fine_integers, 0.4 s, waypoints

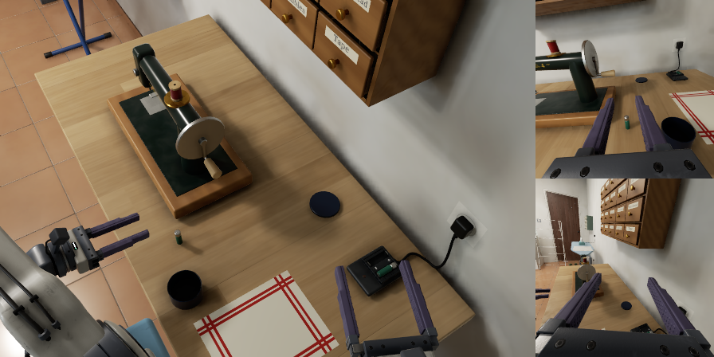R 647 111 418, 44 90 -7, 90 -44 1, 80. L 423 514 153, 98 3 -17, 3 -100 -2, 36. Camera 355 -49 1031, 33 49 -81, 85 -53 3
64678,11055,41782,-15981,-10053,-14975,8000,42323,51417,15295,-23795,-204,-20019,3620

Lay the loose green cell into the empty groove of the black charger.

64671,11049,41795,-15977,-10047,-14983,8000,42883,52557,5905,-24041,-715,-19498,3620
